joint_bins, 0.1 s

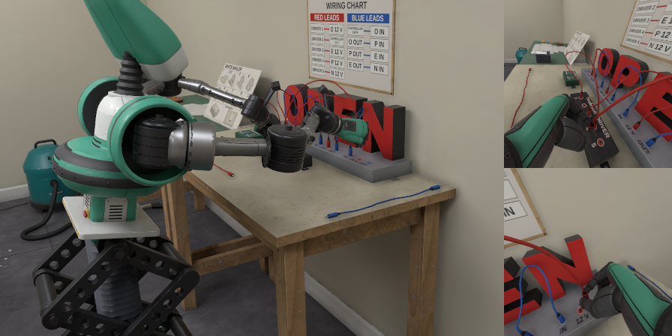R joints 91 16 -81 67 25 -53 126, 776 9 129, 53 56 -63, 76 -65 6, 1, tips 15 36 125, 16 59 125, 7 45 65, -10 43 57, -22 42 52. L joints 115 43 -111 108 41 -94 168, 630 227 126, 71 -5 -70, -8 -100 -1, 0, tips 15 -36 124, 16 -58 125, 7 -45 63, -10 -43 56, -22 -42 51. Torso joints 178. Base. Camera -222 -1302 578, 41 86 -31, 89 -45 -6

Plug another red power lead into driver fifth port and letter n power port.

128 127 128 127 129 128 127 0 128 128 128 128 128 128 128 128 128 128 128 128 128 128 128 128 127 128 127 128 128 128 0 128 128 128 128 128 128 128 128 128 128 128 128 128 128 128 128 128 128 128
